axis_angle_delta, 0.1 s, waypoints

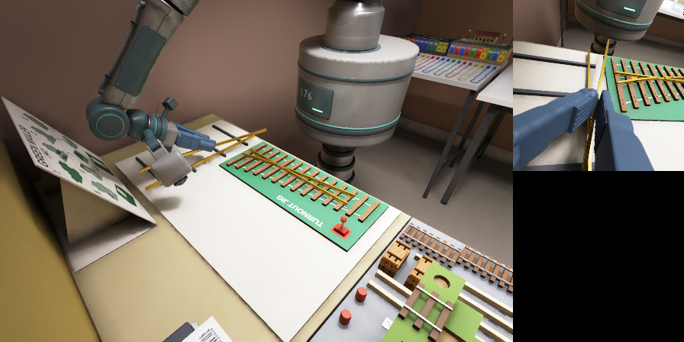R 505 -23 742, -84 3 -54, 5 100 -1, 3. Base. Camera 744 575 1126, -43 -67 -60, -83 56 -2

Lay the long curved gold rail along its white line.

position: -2.6 5.6 0.0; rotation: 0.05 0.00 -1.00 18.1; gripper: 0.0
base: 0.1 0.0 0.0
